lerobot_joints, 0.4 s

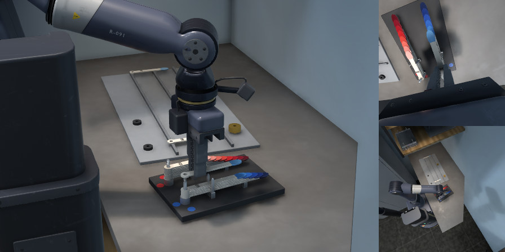R joints 110 2 105 0 73 -28, -44 -277 862, 0 0 -100, -99 -13 0, 11. Torso joints 293. Base. Camera -954 25 1402, 86 -27 -43, -31 -95 -1
{"j1.pos": 110.4, "j2.pos": 2.1, "j3.pos": 105.0, "j4.pos": -0.1, "j5.pos": 72.8, "j6.pos": -28.1, "grip.pos": 10, "t1.pos": 292.8, "forward.pos": 0.0, "left.pos": 0.0, "turn_left.pos": 0.0}

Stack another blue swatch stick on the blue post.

{"j1.pos": 110.5, "j2.pos": 2.6, "j3.pos": 106.0, "j4.pos": -0.1, "j5.pos": 71.4, "j6.pos": -28.1, "grip.pos": 0, "t1.pos": 292.8, "forward.pos": 0.1, "left.pos": 0.0, "turn_left.pos": 0.0}
